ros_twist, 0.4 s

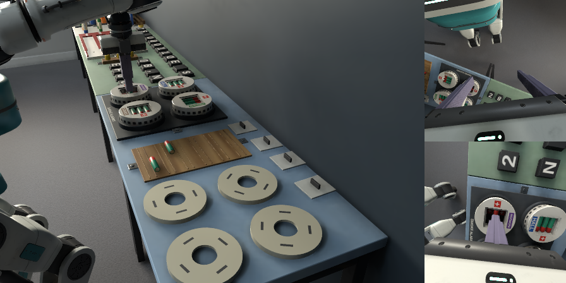R 477 -110 47, 0 0 -100, 85 -53 0, 0. L 327 89 285, 0 0 -100, 0 100 0, 128. Base. Camera -248 -979 483, 69 52 -51, 59 -81 -2

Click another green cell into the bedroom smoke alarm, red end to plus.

right_twist: {linear: {x: 0.000, y: 0.000, z: -0.013}, angular: {x: 0.00, y: 0.00, z: 0.00}}
right_gripper: {position: 0.000}
left_twist: {linear: {x: 0.000, y: 0.000, z: 0.000}, angular: {x: 0.00, y: 0.00, z: 0.00}}
left_gripper: {position: 0.128}
cmd_vel: {linear: {x: 0.000, y: 0.000}, angular: {z: 0.000}}
